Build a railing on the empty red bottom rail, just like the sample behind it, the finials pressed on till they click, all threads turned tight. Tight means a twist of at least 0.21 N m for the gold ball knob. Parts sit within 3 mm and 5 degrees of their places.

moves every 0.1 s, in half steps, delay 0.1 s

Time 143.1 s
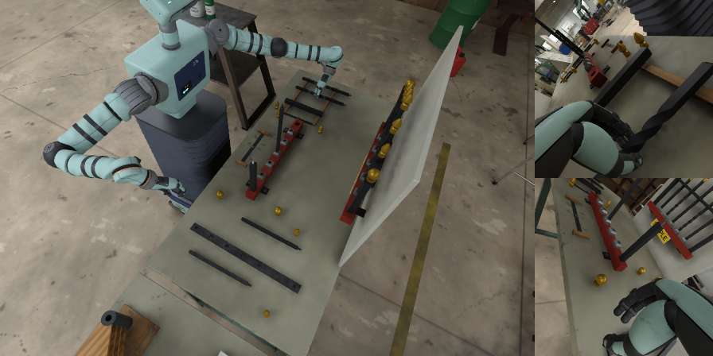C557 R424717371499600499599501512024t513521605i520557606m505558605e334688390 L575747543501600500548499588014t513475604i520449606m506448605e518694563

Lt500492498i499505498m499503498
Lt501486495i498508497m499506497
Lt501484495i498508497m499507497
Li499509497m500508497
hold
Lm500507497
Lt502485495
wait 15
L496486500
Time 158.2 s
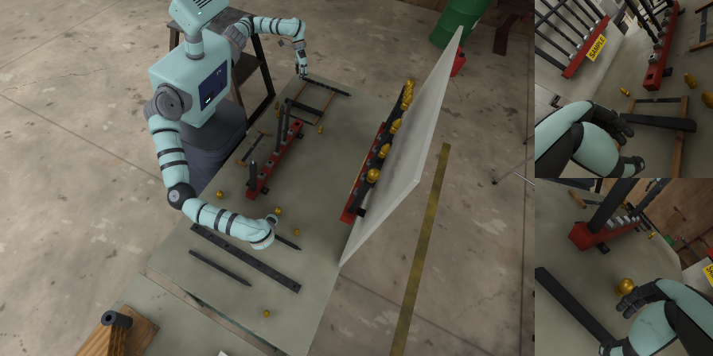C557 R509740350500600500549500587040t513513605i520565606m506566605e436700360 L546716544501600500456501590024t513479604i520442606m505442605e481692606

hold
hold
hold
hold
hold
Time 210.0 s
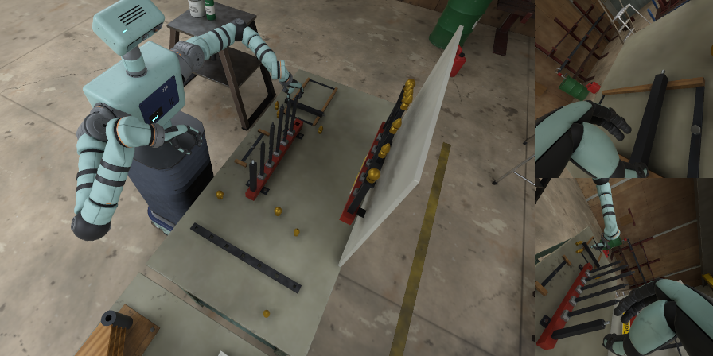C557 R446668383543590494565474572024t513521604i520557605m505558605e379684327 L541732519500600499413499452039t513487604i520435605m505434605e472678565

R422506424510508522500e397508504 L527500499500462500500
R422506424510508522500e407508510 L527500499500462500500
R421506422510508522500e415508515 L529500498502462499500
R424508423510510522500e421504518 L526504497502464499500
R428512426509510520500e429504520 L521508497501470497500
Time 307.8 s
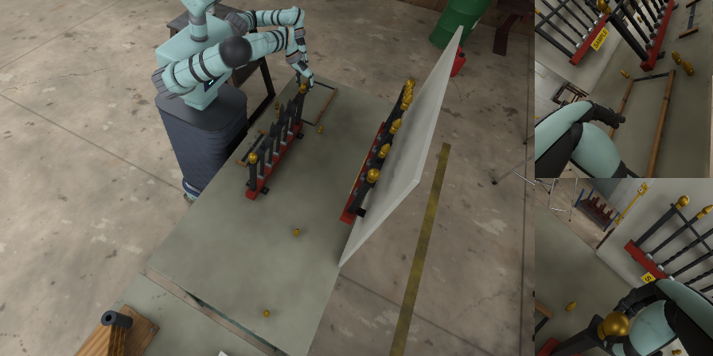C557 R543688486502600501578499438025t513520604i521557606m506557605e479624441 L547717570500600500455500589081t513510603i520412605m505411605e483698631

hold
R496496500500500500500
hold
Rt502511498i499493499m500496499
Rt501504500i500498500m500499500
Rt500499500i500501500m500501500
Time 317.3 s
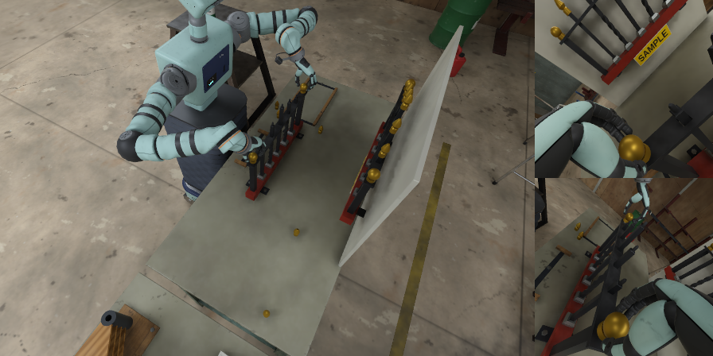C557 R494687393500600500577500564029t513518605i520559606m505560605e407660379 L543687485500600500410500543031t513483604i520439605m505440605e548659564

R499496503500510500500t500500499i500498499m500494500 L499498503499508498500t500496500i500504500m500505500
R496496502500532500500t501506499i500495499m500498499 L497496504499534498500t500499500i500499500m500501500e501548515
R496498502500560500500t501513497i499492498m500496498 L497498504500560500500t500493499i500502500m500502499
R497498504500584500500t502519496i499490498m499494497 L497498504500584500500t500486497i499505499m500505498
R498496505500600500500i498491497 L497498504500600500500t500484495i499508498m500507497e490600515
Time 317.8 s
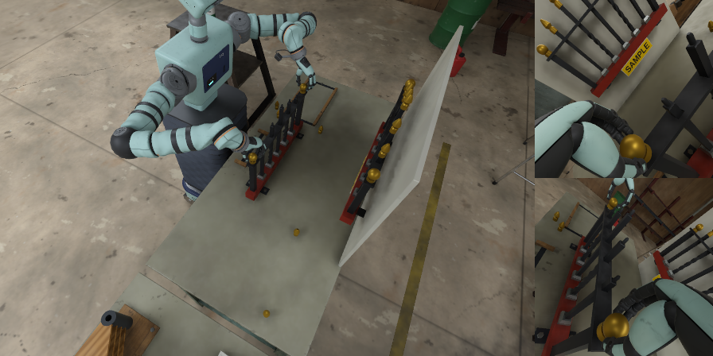C557 R494688393500600500591500542026t512518604i520557606m506557605e402657381 L543687485500600500423500564027t514481605i520441605m505442605e548668568

R497496504500608500500i498490497m499492497 L502500504500608500500t500485496
R499496503499608498500t504517495m500492497 L503500501498608501500t500484496i499510498m500509497e489568481
R498496501499608498500 L500500500500608500500
R498496501499610498500 L498500501500608500500i499509498e500520454
R499496503497610499500 L498500501500608500500
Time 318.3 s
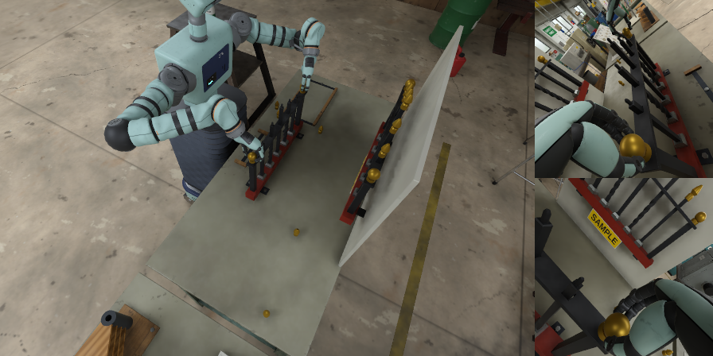C557 R493688393499600501585501447025t512519604i520556606m505557605e403652381 L543687486500600500513500599024t514479604i520442605m505443605e546687566

R502496504498606501500 L499500503500606500500
R502496504498596501500 L499500503500596500500
R499494503496580502500e571442521 L501500502500580500500
R497494504496548502500 L499498503502548499500
hold
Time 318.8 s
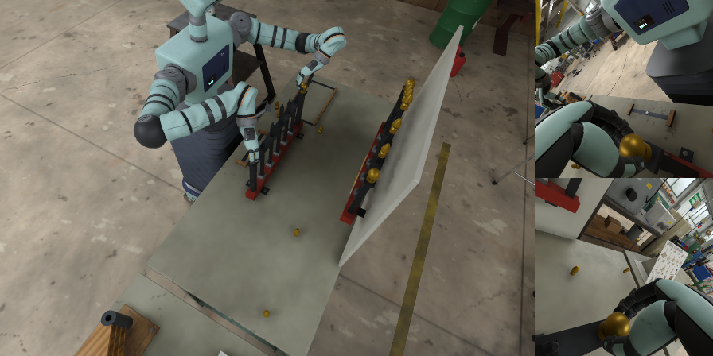C557 R494688393501600501505501400025t512519604i520556606m505557605e426642383 L544687485499600499589501546024t513480604i520442605m505443605e548680553

R497494504498504501500
hold
L499500503
Rt502513497i499492498m500495498 Lt500488497i499507498m500506498
R499494503500498500500t501504499i500497499m500498499 Lt500496499i500502499m500502499
R499494503500492500500t500499500i500501500m500501500e496498500 L497500504499494498500t500501500i500499500m500499500
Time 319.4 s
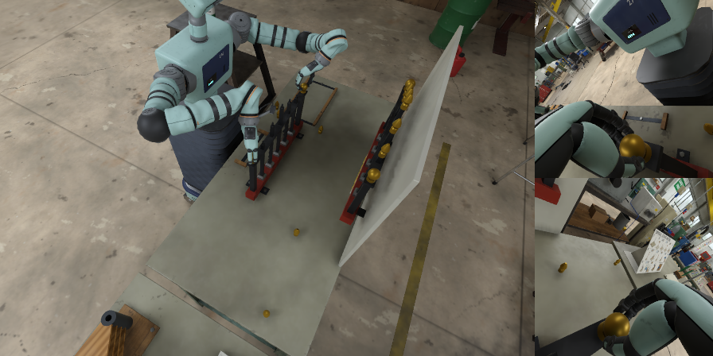C557 R493688393500600500501500400025t512519604i520557606m505557605e426642383 L544687485500600500590500544025t513480604i520442605m505443605e548680553

R499496503500472500500t500499500i500501500m500501500e479506495 L497500504499472498500t500501500i500499500m500499500
R497496504500450500500t500498500i499502500m500502500 L497498504500448500500t500501500i500498500m500498500
R497496504502426499500t500498500i500502500m500502500 L497498504500426500500t500502500i500498500m500498500
R497496504502408499500m500502500 L496498502500410500500t501502500i500498500m500498500
R496496502499400498500t499500500i500501500 L498498501500402500500
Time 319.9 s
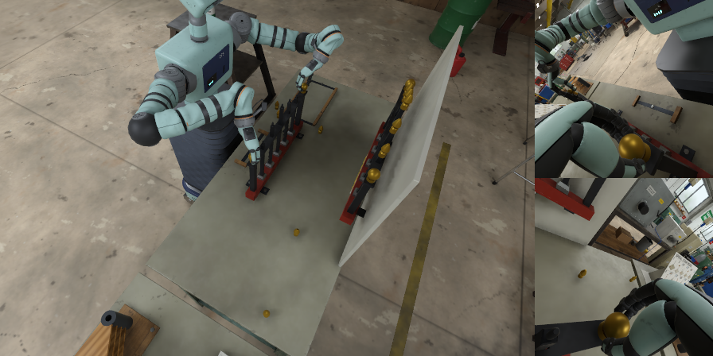C557 R494688393500600501537501407031t512517604i520560606m505560605e417646382 L544688486500600500568500573030t513482604i521439605m505440605e547684559

R496496502499398498500 L499496503498400501500
R498496501502398499500t500501500 L499496503497400499500t499500500e498484542
R500496500502400499500 L499498503499400498500
R500496500503400496500 L498498501500400500500
R500498500504400498500 L498498501498402501500i499500500e507434501
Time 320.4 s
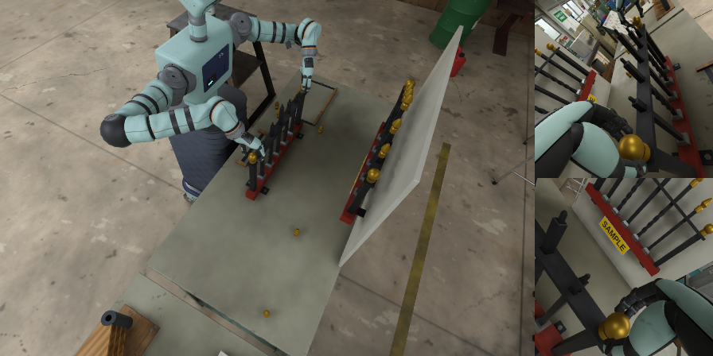C557 R493687394499600499597501477032t512517604i520561606m505561605e399648383 L543688486501600501480499598032t513484604i521438605m505439605e547681571

R499498498502400499500 L498498501498402501500
R500498500502400499500i500501500 L498496501500400500500
R501496502502400499500 L498496501500400500500e499396448
R499496503502404499500 L498496501499404498500
R500496504500426500500 L499494503499426498500
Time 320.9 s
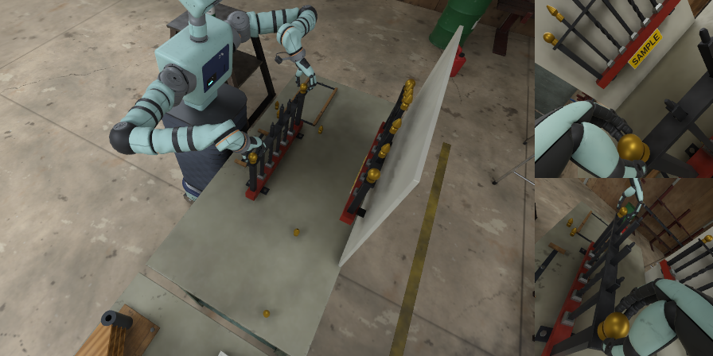C557 R493687393500600500575500566032t512517604i520562606m505561605e406654380 L543688485500600501409499541032t513484604i520438605m505439605e548656565

R500498504499450503500i500500499 L497494504500450500500
R500496509499460503500e558556494 L496496505498462501500
R499494510498470501500e566606496 L497496504500466500500e485456472
R498500501e548588501 L499498503500478500500
Re520538503
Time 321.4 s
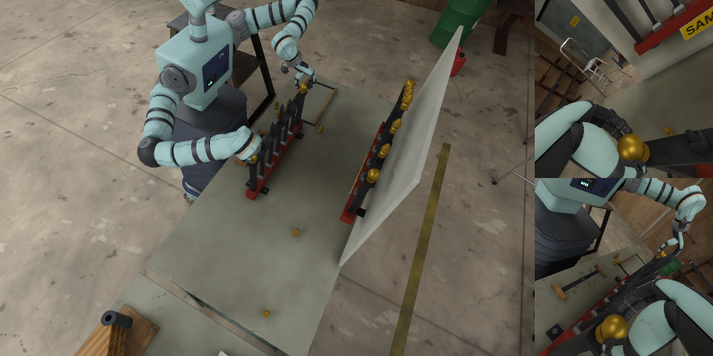C557 R494687394500600500533500594033t512516604i520562605m505561605e423673379 L544688486500600500401500489033t513484605i520438605m505439605e543637554

hold
L498496505500500500500
hold
hold
Rt500505500i500496500m500495500 L498498501500502500500t500495500i500504500m500505500e499498498
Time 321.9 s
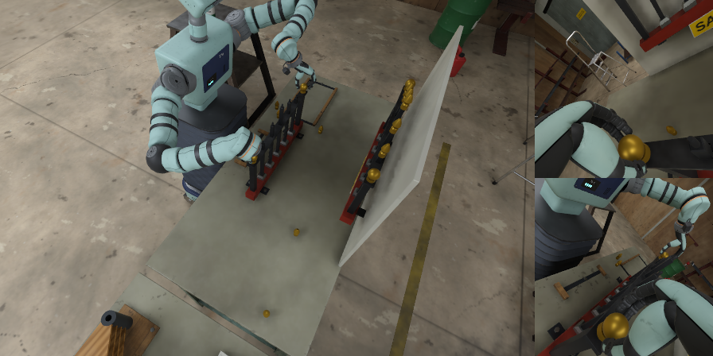C557 R494687393500600500534500594032t512517604i520562605m505561605e423673379 L543688486500600500401500487033t513484605i520438605m505439605e543637554

R498498501500502500500 Le496490502
R497496504500504500500i500496500m500495500 L497498504500504500500t500495500i500505500m500505500
R497496504500508500500t501502500i499500500m500498499 L497496504500510500500t500501500i500505500m501500500
R499498503500530500500t501508498i499497499m500496498 L499496503500530500500t500496499i500501500m500502499
R499498503500554500500t502515496i499495498m500493497 L499498503498554501500t501489498i500503499m500505498
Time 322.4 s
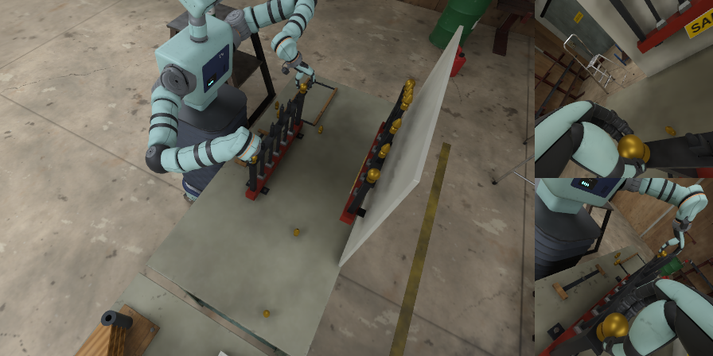C557 R494687393500600500537500593028t512518605i520559605m505558606e423674379 L543688485500600501400500492027t513482605i520442606m505442606e542636554

R497496504500576500500t502517496i500493499 L497498504498576501500t501483496i499505498m500508497
R497496504500592500500m499492498 L497498504500592500500t501483495i499507498m500509497
R497498504499596498500i499493499e434482504 L498496505500598500500t500483495i499508498m500510497
R497498504499596498500t503515496 L500496504498598501500
R497498504500598500500m500492497 L501496502498598501500
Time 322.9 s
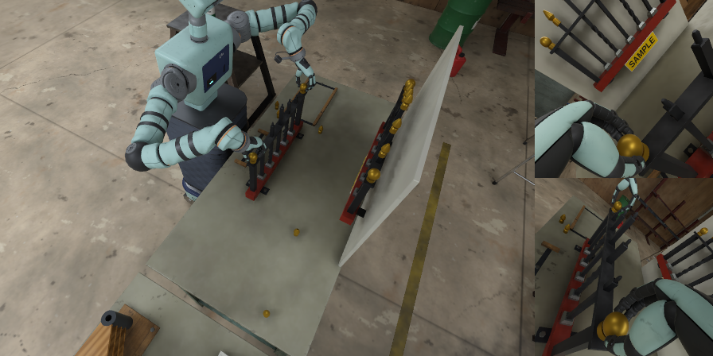C557 R494687393499600500589501545025t511521604i520559605m505558605e407671379 L543688485500600501420499561024t514479604i520442605m505442605e547656570

R499498503500598500500 L501496502498600501500
R499498503499596498500 L499496503498600501500
R496498502499598498500 L501496502498598501500
R496498502499598498500 L500496500500598500500
R498498501499598498500 L498496501500600500500
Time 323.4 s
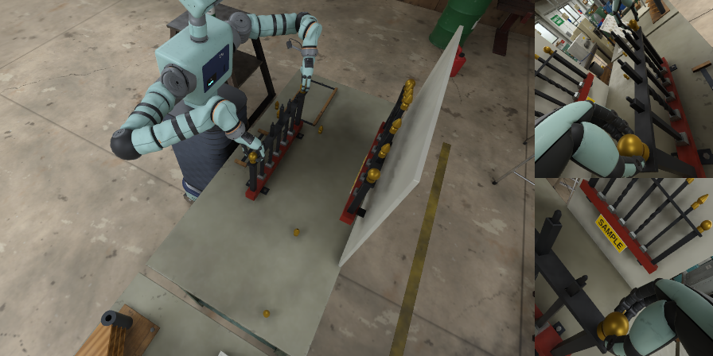C557 R493688393499600500589501455025t512521604i520559605m505558605e403659380 L543688486500600500502500600024t514479604i520442605m505442606e546672576

R498498501500600500500 L498496501501600502500e509516436
R499498503498596501500 L497494499501598502500
R501498502496586502500 L497494499500588500500
R499498503498574501500e562436521 L496494500500574500500
R497496504498544501500 L496494500502544499500t498484495
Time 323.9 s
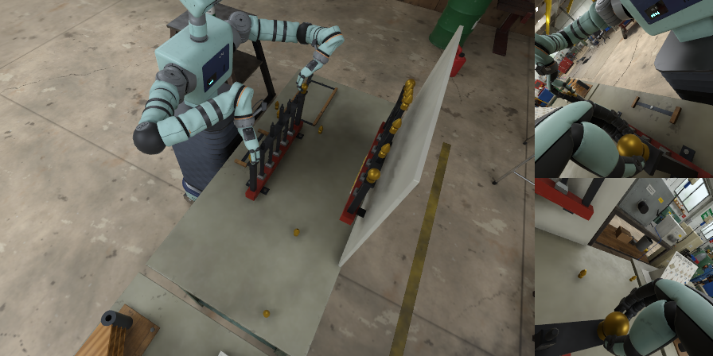C557 R494688393500600501521501402025t512521604i520559605m505558605e423650381 L544688486500600499580501560024t514479604i520442605m505442606e548675561

R496496502 L496494502502516499500
Lt498489498i499505499m500507498
hold
Lm500507497
Lt499488497
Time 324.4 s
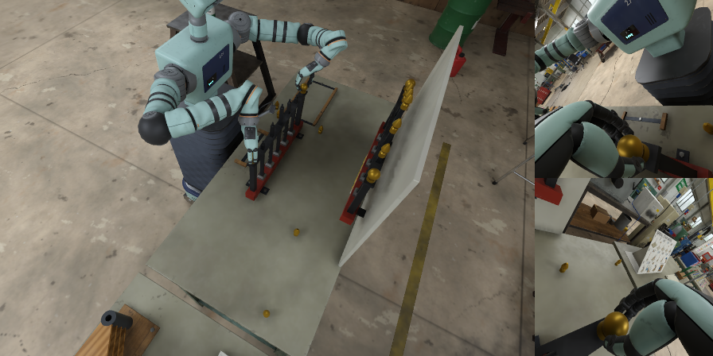C557 R493688393500600500502500400025t512521604i520559605m505558605e426644383 L543688486500600500591500542025t513480605i520442605m505442606e549673557

R498498501 L498494501
hold
R498500501499502498500
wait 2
R498498501500498500500t503511497i499494498m500494498 L498494501500498500500t499491498i500504499m500506498
R498498501500494500500t501504499i500498499m500498499e498496501 L498494501500494500500t500497500i500501500m500502500
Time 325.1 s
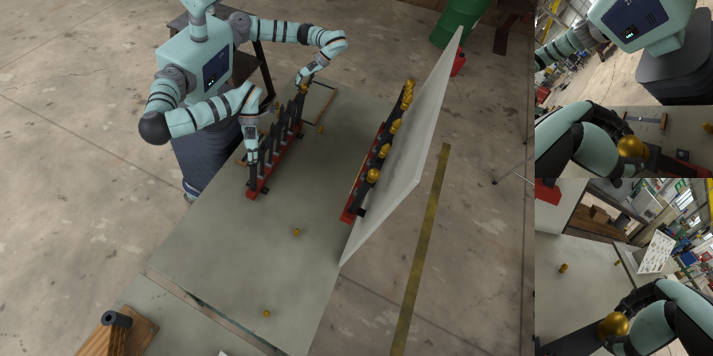C557 R494688393501600500501500400025t512521604i520559605m505558605e426644383 L543688486500600500591500543025t513480605i520442605m505442605e549673557

R498498501500474500500t500499500i500501500m500501500e482506496 L498494501500472500500t500501500i500499500m500499500
R496498502500448500500i500502500 L496494502500448500500t500501500i500498500m500499500
R496498502500424500500t499499500i500502500m500502500 L496494502500426500500t500501500i500498500m500498500
R496498502500408500500t499499500m500502500 L496496502500408500500t501502500i500498500m500498500
R496496502500400500500 L497498504499400498500i499498500e491502562
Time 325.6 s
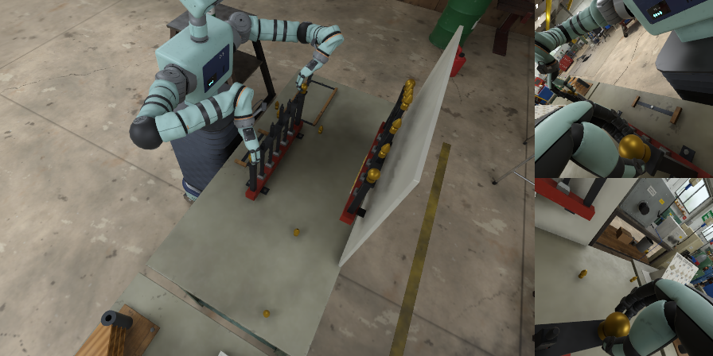C557 R494688393500600501537501407030t512518604i520561605m505559605e418649381 L543687485500600501569500573030t512482605i520440605m505440606e548674564

R498496501501398497500 L499496503497400499500i500499500m500498500
R498496501501400497500m500501500 L498498501498400501500
R498496501501400497500t500499500 L498498501500400500500m500500499
R500496500502400499500 L501498502500402500500t500499500
R501496497502400499500 L500496500497400499500e502448483
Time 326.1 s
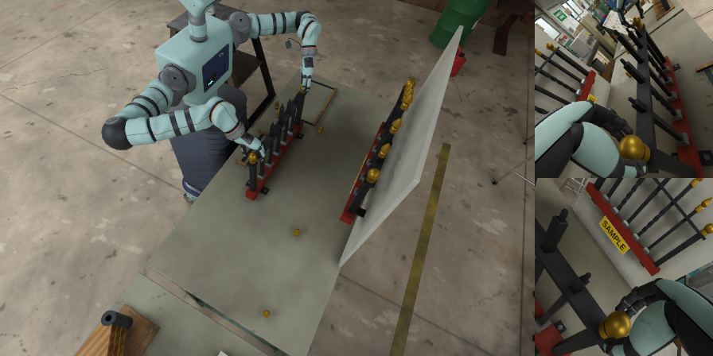C557 R493688393499600500597501477032t512518604i520562605m505562605e399651383 L543687486500600501480499598033t513484605i520439605m505438606e546667577

R500496500504400498500 L498496501497400499500
R498496501502400499500 L498496501500400500500
R498496501502400499500 L498496501500400500500
R499496503502404499500 L498496501502404499500
R500496504500426500500 L499496503502428499500
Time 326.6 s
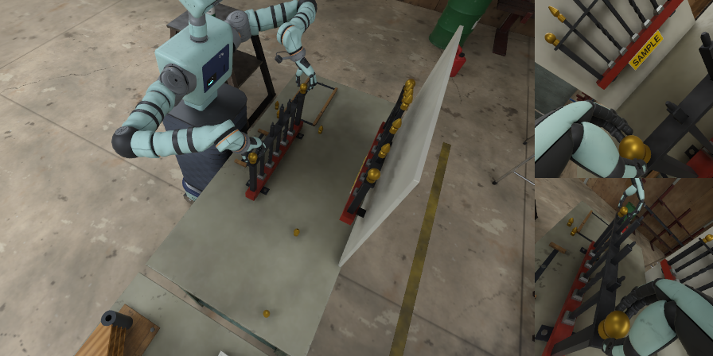C557 R493688393500600500575500566033t512517604i520562605m505562605e406658380 L543687485500600499409500541032t513483605i520439605m505438605e546648566

R499498503498452501500 L497494504502452499500
R498496505498464501500e542522498 L497496506502462499500
R499494510499468503500e555568500 L497496504500466500500
R498498505501482502500t501500500e554584503 L497496504500476500500
R499502498500496500500
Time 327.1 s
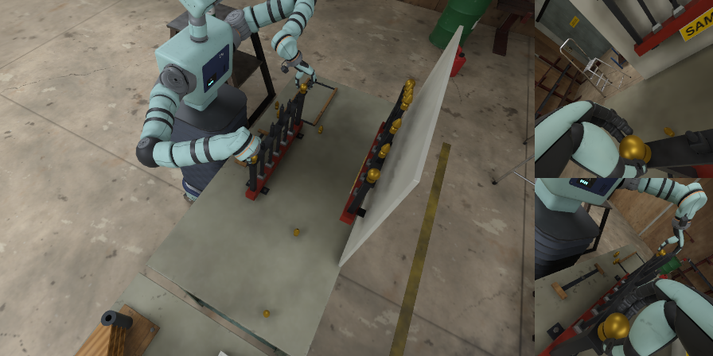C557 R493687394500600500534500594032t512517604i520562605m505562605e421668378 L543687485500600500400500491032t513483605i520439605m505438605e541634555

hold
L497498504500500500500
hold
hold
hold
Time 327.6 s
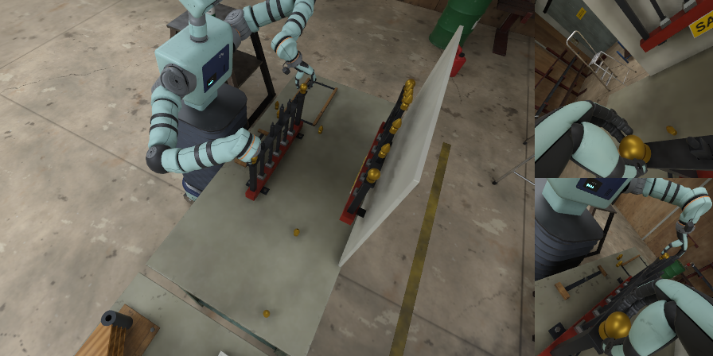C557 R493688393500600500533500594032t512517604i520562605m505562605e423674379 L543687485500600500401500487032t513483605i520439605m505438605e541633553

hold
R499496503 L501500502
L499500503
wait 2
Ri500501500 Lt500498500i500501500
Rt500505500i500496500m500495500 Lt500494500i500506500m500505500
R499496503500502500500 L499496503500502500500
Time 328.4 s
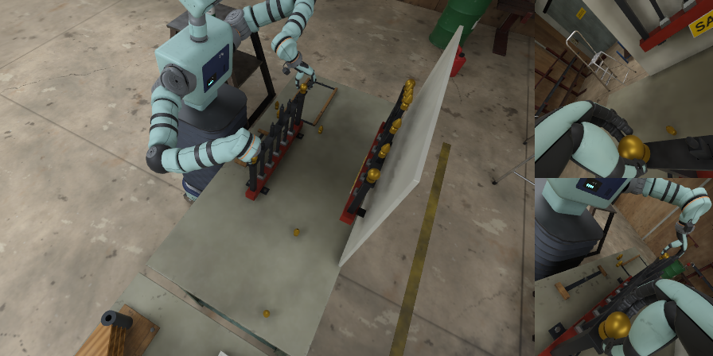C557 R493688393500600500533500594033t512517604i520562605m505562605e423674379 L543688485500600500401500487031t513483605i520439605m505438605e541633553

R499496503500504500500m501500500 L499496503500504500500t500499499i500506500m500505500
R499498503500510500500t500502500i500499500m500498499 L499498503500510500500t500494498i499502499m500501499
R499498503500530500500t501508498i499497499m500495498 L499498503500530500500t500487497i499504499m500503499e517538523
R496496502500554500500t502514497i499494499m499492498 L497498504500554500500t501481495i499507498m500506498
R497496504498576501500t502516496i499493499m500492498e443506499 L497498504498578501500t501482495
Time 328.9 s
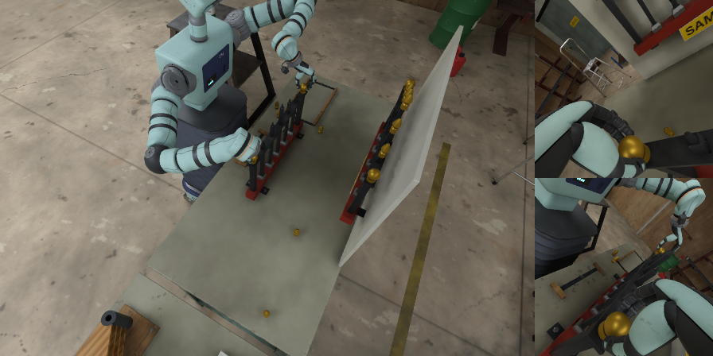C557 R493688393500600500544500590027t512520604i520560605m505560605e421674378 L543688485500600501400500499026t513480604i520442606m505441605e542636556

R497496504500592500500i499492498m500491497 L498498505498592501500i499509497m500508497
R500496504499598498500t502515496m500491497 L500498504498598501500
R499496503499598498500e442462507 L502498504500598500500
R499494503499598498500t502516496 L501498502500600500500
R498496501500598500500 L499498503498600501500
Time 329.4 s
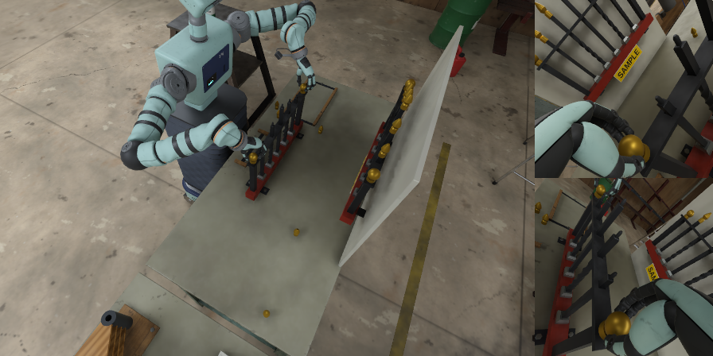C557 R493688393499600500596501527025t512521604i520558605m506559605e404670379 L543687485500600501433499574024t514479604i521442605m505441605e546658573

R497496504502598499500e504462503 L499500503498598501500e500566509
R499494503499596498500 L501498502498598501500
R500494500499598498500 L501498502499600503500
R498496501500598500500 L500500500499600503500
R499494503498598501500 L498498501498598501500
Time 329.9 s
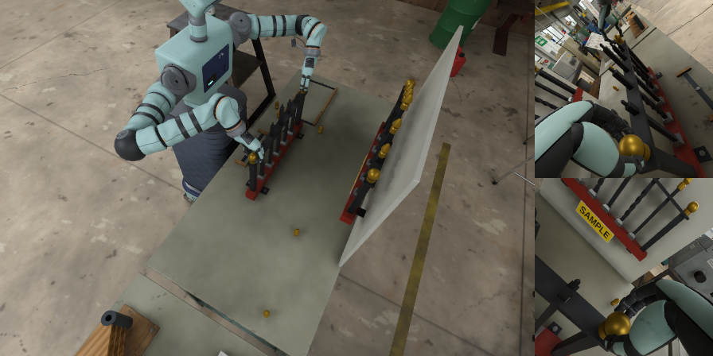C557 R493688393500600501579501439025t512521604i520558605m506558605e407659379 L543688486500600500521499598024t514479604i521442605m505441605e547673574

R499494503498596501500 L498498501500598500500
R499494503498588501500e575438516 L498498501500590500500
R499494503498574501500e561426524 L497498499500574500500
R496492502498542501500 L496498500502542499500
R496492502498514501500 L496498502502514499500
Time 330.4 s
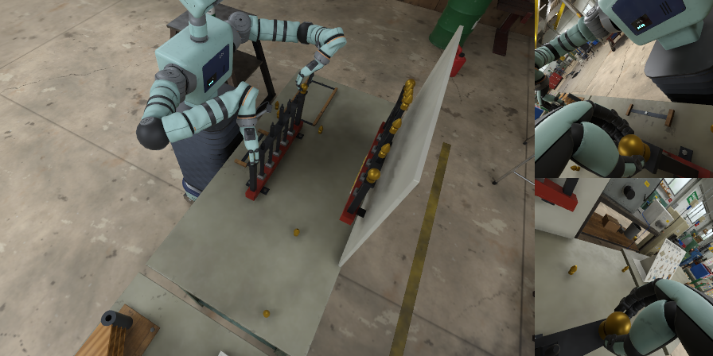C557 R494688393501600501507501400025t512521604i520558605m505558605e425646382 L544688486500600499587501549024t514479604i521442605m505441605e549673559

Lt499484495i498509498
hold
Rt502512497i499495499m500494498 Lt499488497i499507499m500506498
Rt501504499i500498499m500498499 Lt500496499i500502499m500502499
R499494503500494500500t500499500i500501500m500501500e498496501 L498498501500494500500t501500500i500499500m500499500
R498494501500472500500t500499500i500501500m500501500e480504497 L496498502500472500500t500501500i500499500m500499500e499516514
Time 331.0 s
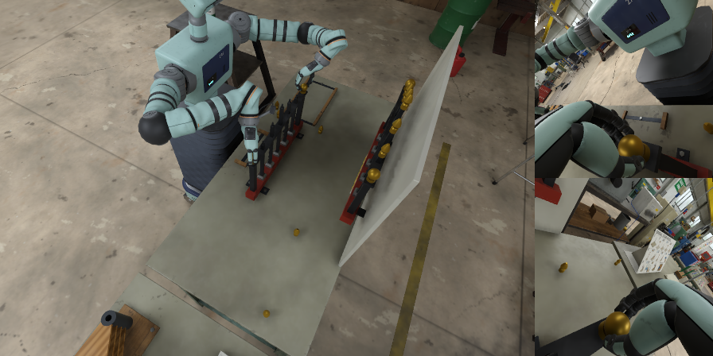C557 R494688393500600500501500400026t512520604i520559605m506559605e427644383 L544688486500600500590500543025t514479604i521442605m505441605e549672558

R496494502500448500500t500498500i500502500m500502500 L496498502500448500500t500501500i500498500m500498500
R497498504500424500500i500502500 L497498504500426500500t500501500
R496498502502408499500 L496498502500408500500
R496496500502400499500t500499500i500499500 L498496501500400500500
R496496502499398498500 L498496501498400501500e491486550
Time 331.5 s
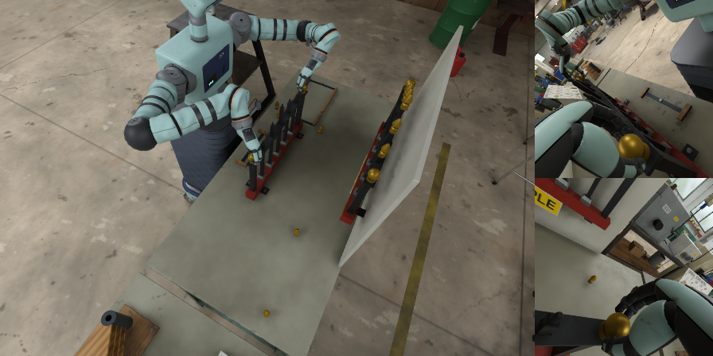C557 R494688393499600501553501415031t512518605i520562605m506561605e413649381 L543688486500600501554499584030t514482604i521439605m505439605e548674568

R498498501501400497500i500499500 L496498502497402499500m500501500
R498498501502400499500 L499498503499402498500
R500496500502398499500 L498498501498400501500
R500496500502400499500 L498496501498400501500
R500496500504400498500 L498496501500400500500e505442459
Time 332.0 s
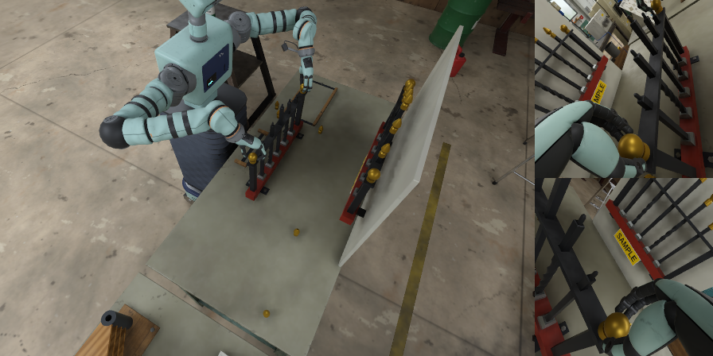C557 R493688393499600499600501496032t512517605i520561605m506562605e398650383 L543688486500600501462499593030t514482604i521439605m505439605e546664577

R500496500504400498500 L498496501500400500500t500501500
R498498501502400499500 L498496501500400500500
R497498504500404500500 L498496501499404498500
R500496504500426500500 L498496501501426497500
R500496504501452502500 L497494504502452499500m500499500
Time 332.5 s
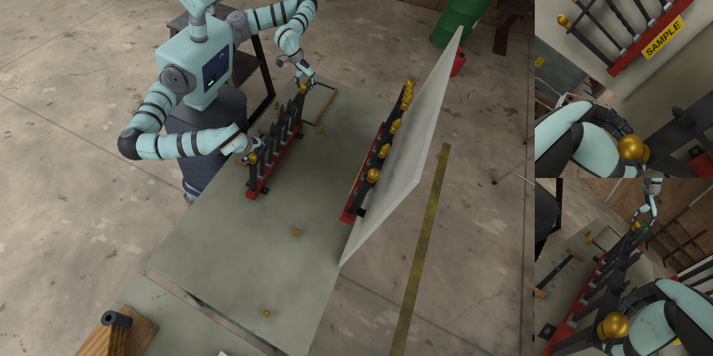C557 R493687393500600500563500578032t512517605i520561605m506562605e410659379 L543688485500600500403500524031t513483604i521439605m505439605e545644562

R498496505499462503500e548530497 L497496506500464500500
R499496510498468501500e561580499 L498496505500466500500
R498498505i500501500e551586502 L499496503500476500500
R499502498500496500500i500501500e523544504 L498496501500490500500t499500500i499499500
Re510512501
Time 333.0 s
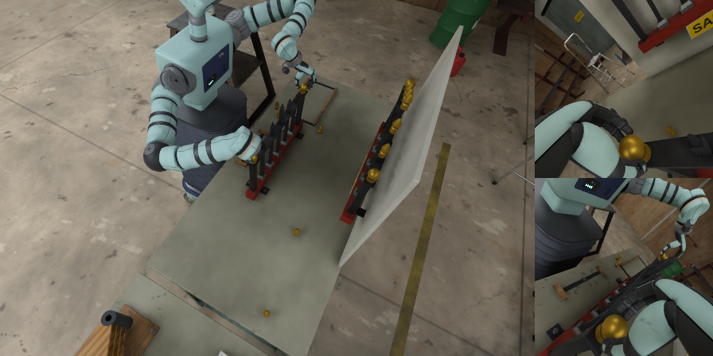C557 R493687393501600500533500594032t512517605i520561605m506562605e423673379 L543688486500600500401500488031t513483604i521439605m505438605e541634554

hold
hold
hold
R499496503
R500496504
